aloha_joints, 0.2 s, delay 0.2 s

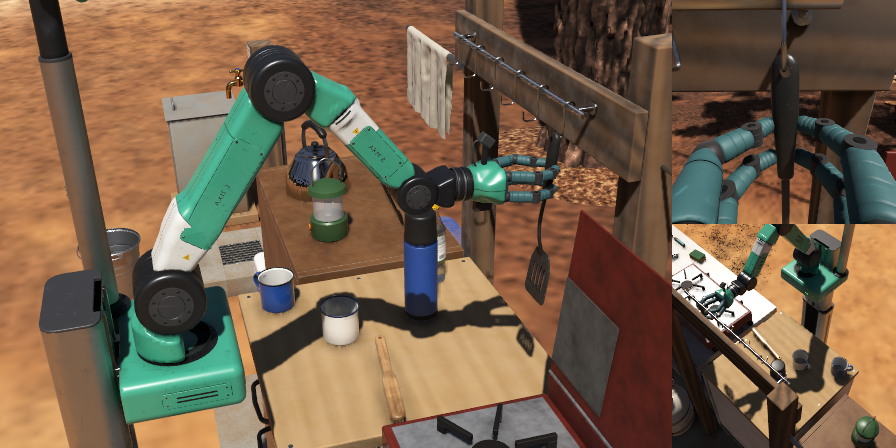R joints -1 28 114 1 -49 88, 738 10 465, 100 1 -6, 1 -100 2, 17, tips 18 -15 146, 18 18 146, -18 16 146, -18 -14 146. Torso joints 977. Camera 89 -1239 1072, 18 88 -45, 97 -23 -5
[-0.020, 0.482, 1.997, 0.016, -0.850, 1.541, 0.14, 0.018, -0.015, 0.146, 0.018, 0.018, 0.146, -0.018, 0.016, 0.146, -0.018, -0.014, 0.146, 0.977]

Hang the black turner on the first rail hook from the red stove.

[-0.020, 0.553, 1.983, 0.012, -1.018, 1.546, 0.02, 0.018, 0.009, 0.134, 0.018, -0.017, 0.128, -0.018, -0.018, 0.127, -0.018, 0.019, 0.127, 0.977]
